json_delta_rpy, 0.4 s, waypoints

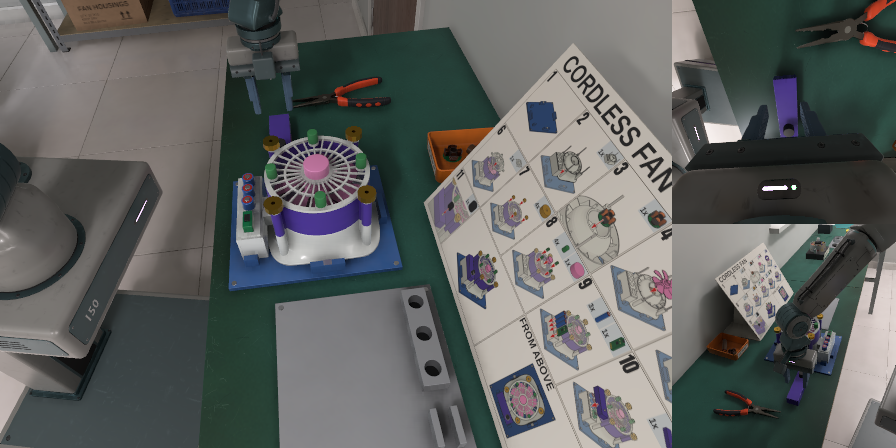R 402 301 68, 0 -1 -100, 98 22 0, 46. Camera 605 -335 542, -10 61 -78, 99 10 -5

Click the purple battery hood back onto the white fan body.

{"arm": {"position": {"x": 0.3, "y": 12.7, "z": -9.6}, "rotation": {"roll": 0.3, "pitch": -0.2, "yaw": 0.0}}}
